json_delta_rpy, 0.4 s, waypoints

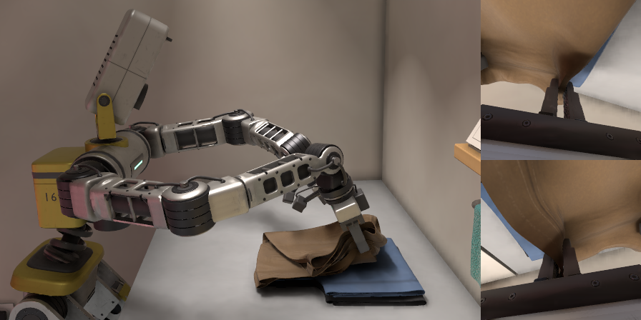R 628 -202 870, 38 13 -91, -11 99 10, 8. L 622 -60 871, 60 -16 -78, 6 99 -16, 10. Base. Camera 492 -1367 1350, -9 97 -24, 100 8 -4

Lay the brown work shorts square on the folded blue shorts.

{"right": {"position": {"x": 2.1, "y": 0.2, "z": -0.5}, "rotation": {"roll": -0.1, "pitch": -0.2, "yaw": -0.2}, "grip": 0.04}, "left": {"position": {"x": 1.1, "y": -0.1, "z": -1.4}, "rotation": {"roll": 0.0, "pitch": -0.2, "yaw": 0.0}, "grip": 0.05}, "base": {"forward": -0.2, "left": 0.0, "turn_left": 0.0}}
